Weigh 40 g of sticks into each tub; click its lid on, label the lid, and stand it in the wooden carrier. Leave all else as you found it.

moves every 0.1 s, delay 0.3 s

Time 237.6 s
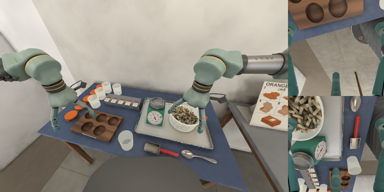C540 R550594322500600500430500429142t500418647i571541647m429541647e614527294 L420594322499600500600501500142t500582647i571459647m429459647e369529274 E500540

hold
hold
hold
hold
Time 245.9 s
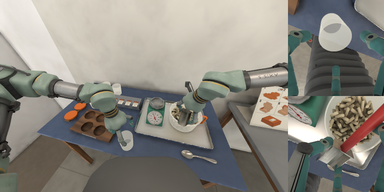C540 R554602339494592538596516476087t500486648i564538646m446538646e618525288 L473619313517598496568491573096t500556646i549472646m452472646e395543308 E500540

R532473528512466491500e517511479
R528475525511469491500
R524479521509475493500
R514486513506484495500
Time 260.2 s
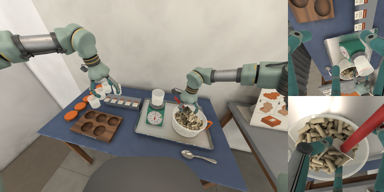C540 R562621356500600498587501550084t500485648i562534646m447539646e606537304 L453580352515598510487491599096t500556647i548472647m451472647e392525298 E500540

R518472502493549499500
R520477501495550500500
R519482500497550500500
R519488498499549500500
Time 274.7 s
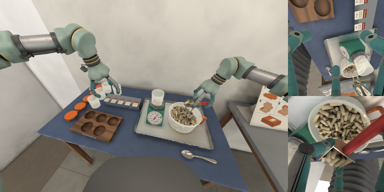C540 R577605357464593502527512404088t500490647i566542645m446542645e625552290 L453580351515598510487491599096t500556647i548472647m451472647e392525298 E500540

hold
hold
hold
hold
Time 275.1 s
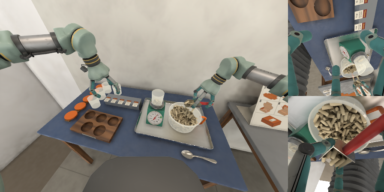C540 R577605357464593502527512404088t500490647i566542645m446542645e625552290 L453580351515598510487491599096t500556647i548472647m451472647e392525298 E500540

hold
hold
hold
hold
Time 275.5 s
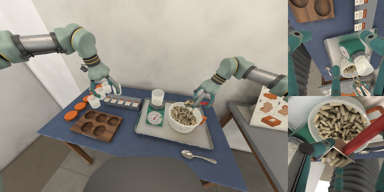C540 R577605357464593502527512404088t500490647i566542645m446542645e625552290 L453580351515598510487491599096t500556647i548472647m451472647e392525298 E500540

hold
hold
hold
hold
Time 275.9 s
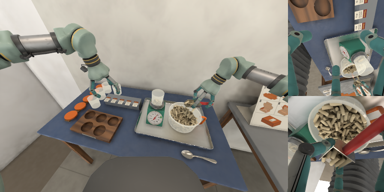C540 R577605357464593502527512404088t500490647i566542645m446542645e625552290 L453580351515598510487491599096t500556647i548472647m451472647e392525298 E500540

hold
hold
hold
hold
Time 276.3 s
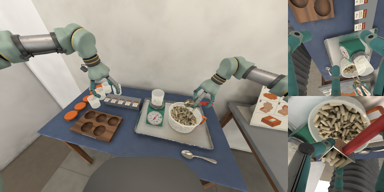C540 R577605357464593502527512404088t500490647i566542645m446542645e625552290 L453580351515598510487491599096t500556647i548472647m451472647e392525298 E500540

hold
R493489503500499500500
R484481508
R469475516500497502500
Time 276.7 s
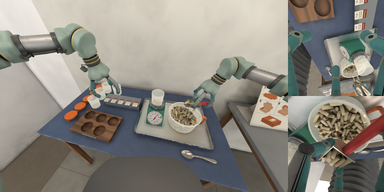C540 R577605357464593502527512404088t500490647i566542645m446542645e625552290 L453580351515598510487491599096t500556647i548472647m451472647e392525298 E500540

R457476522499495503500
R448479527499494503500
R446481529499494503500
R446481529499494503500
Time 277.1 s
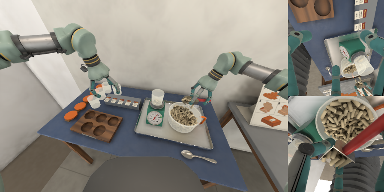C540 R571600361463593501528512405088t500490647i566542645m446542645e622550294 L453580352515598511487491599096t500556647i548472647m451472647e391525298 E500540

R447481528499494504500
R452483525499495503500
R459485520500495500500
R469485512504494489500
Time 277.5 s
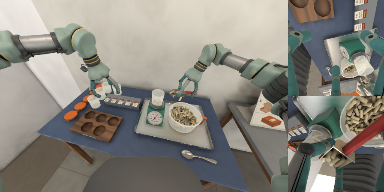C540 R553594371460591496535512407088t500490647i566542645m446542645e608546306 L453581351515598510487491599096t500556647i548472647m451472647e392525298 E500540

R476484505509493476500
R481483498513495466500
R484483494515497462500
R486483493515499462500
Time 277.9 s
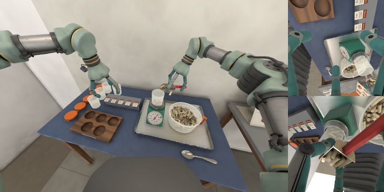C540 R540589377464593495542511410088t500490647i566542645m446542645e591543315 L453580351515598510487491599096t500556647i548472647m451472647e392525298 E500540

R488484494514500463500
R490486496512500468500
R493489496510500473500
R494490496509500478500
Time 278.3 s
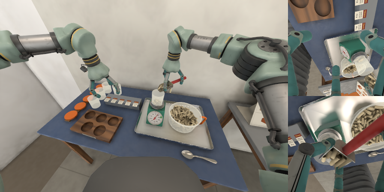C540 R536584377506599510549506413088t500490647i566542645m446542645e579529316 L453580351515598511487491599096t500556647i548472647m451472647e392525298 E500540

R493491495507500481500
R491491495507500482500
R491492494506500483500
R493494495505500488500
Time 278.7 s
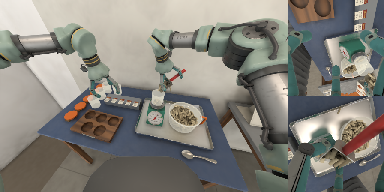C540 R534580376537590522550501413088t500490647i566542645m446542645e565520315 L453581351515598510487491599096t500556647i548472647m451472647e392525298 E500540

hold
R500498498501500498500
R502499499
hold
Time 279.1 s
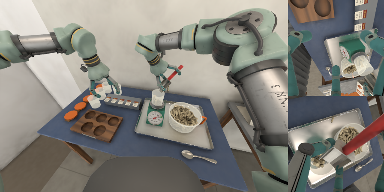C540 R531578375552580528550498413088t500490647i566542645m446542645e555517314 L453580351515598510487491599096t500556647i548472647m451472647e392525298 E500540

hold
hold
hold
hold
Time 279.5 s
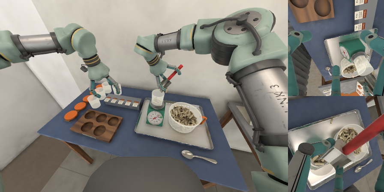C540 R531578375553580529550498413088t500490647i566542645m446542645e553516314 L453580351515598510487491599096t500556647i548472647m451472647e392525298 E500540

R502499498
R503499498
hold
R502499498
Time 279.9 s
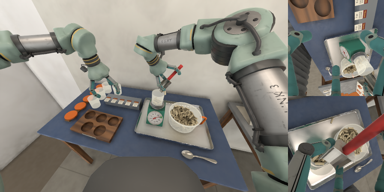C540 R531578375553580529550498413088t500490647i566542645m446542645e553516314 L453580351515598510487491599096t500556647i548472647m451472647e392525298 E500540

hold
hold
hold
hold
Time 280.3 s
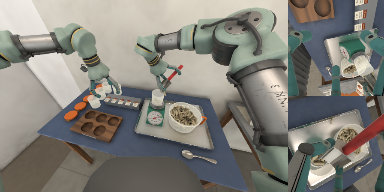C540 R532578375553580528550498413088t500490647i566542645m446542645e554516314 L453580351515598510487491599096t500556647i548472647m451472647e392525298 E500540

hold
hold
hold
hold
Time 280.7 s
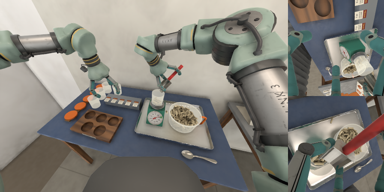C540 R532578375553580529550498413088t500490647i566542645m446542645e554516314 L453580351515598510487491599096t500556647i548472647m451472647e392525298 E500540

hold
hold
hold
hold
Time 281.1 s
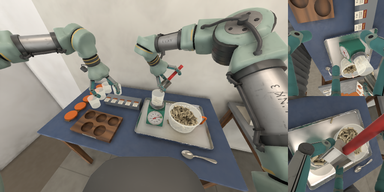C540 R532578375553580528550498413088t500490647i566542645m446542645e554516314 L453580351515598510487491599096t500556647i548472647m451472647e392525298 E500540

hold
hold
hold
hold
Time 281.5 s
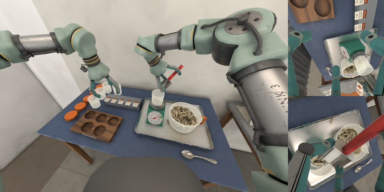C540 R532578375553580528550498413088t500490647i566542645m446542645e554516314 L453580351515598510487491599096t500556647i548472647m451472647e392525298 E500540

hold
hold
hold
hold
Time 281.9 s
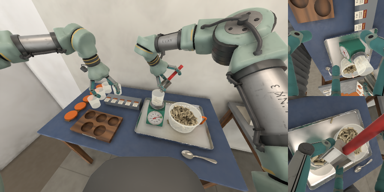C540 R532578375553580528550498413088t500490647i566542645m446542645e554516314 L453580351515598510487491599096t500556647i548472647m451472647e392525298 E500540

hold
hold
hold
hold
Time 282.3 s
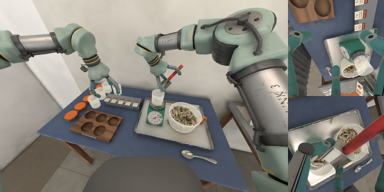C540 R532578375553580528550498413088t500490647i566542645m446542645e554516314 L453580351515598510487491599096t500556647i548472647m451472647e392525298 E500540

hold
hold
hold
hold
